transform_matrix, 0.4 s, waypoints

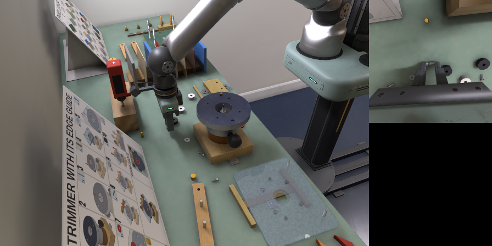R 678 124 31, 0 1 -100, -7 -100 -1, 19. Base. Camera 837 805 641, -22 -72 -66, -94 33 -5
matrix: 0.997 -0.073 -0.003 0.678 -0.073 -0.997 0.009 0.124 -0.004 -0.009 -1.000 0.031; gripper: 0.019
base: 0.000 0.000 0.000

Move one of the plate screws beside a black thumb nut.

matrix: 0.999 -0.041 0.002 0.706 -0.041 -0.999 -0.001 0.117 0.002 0.001 -1.000 0.017; gripper: 0.000
